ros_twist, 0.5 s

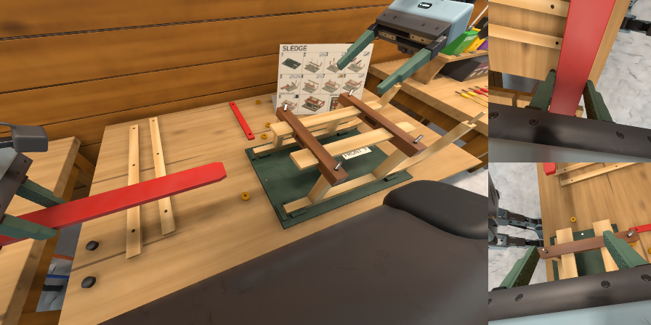R 430 -355 370, -1 70 -71, 100 1 0, 96. L 391 241 249, 0 0 -100, -100 0 0, 42. Base. Head -20 52. Camera 194 -25 514, 58 -21 -79, -34 -94 0

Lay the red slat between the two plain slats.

right_twist: {linear: {x: 0.000, y: 0.000, z: 0.000}, angular: {x: 0.00, y: 0.00, z: 0.00}}
right_gripper: {position: 0.096}
left_twist: {linear: {x: 0.000, y: 0.000, z: 0.000}, angular: {x: 0.00, y: 0.00, z: 0.00}}
left_gripper: {position: 0.032}
cmd_vel: {linear: {x: 0.046, y: -0.143}, angular: {z: 0.000}}
head: {pan: 0.00, tilt: 0.00}
